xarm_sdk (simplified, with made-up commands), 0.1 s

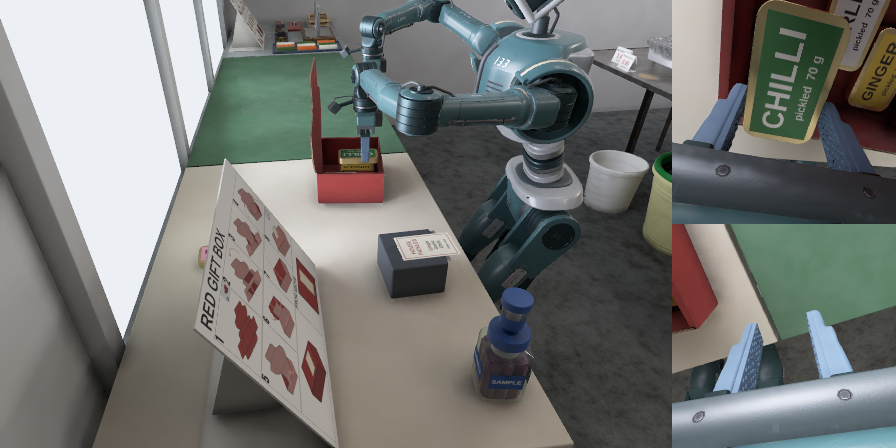R 434 -257 182, 0 0 -100, 6 -100 0, 40. L 449 56 129, 0 1 -100, 5 -100 -1, 62. Base. Camera 437 1251 678, 7 -83 -55, -100 -7 -2
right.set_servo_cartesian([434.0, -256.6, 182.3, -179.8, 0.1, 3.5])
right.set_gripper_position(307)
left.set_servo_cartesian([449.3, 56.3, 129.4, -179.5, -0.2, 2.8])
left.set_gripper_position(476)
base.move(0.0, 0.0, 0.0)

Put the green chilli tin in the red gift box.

right.set_servo_cartesian([434.2, -256.4, 182.2, -179.7, 0.1, 3.5])
left.set_servo_cartesian([449.2, 57.1, 121.1, -179.6, -0.2, 3.0])
left.set_gripper_position(358)
base.move(-0.1, 0.1, 0.0)
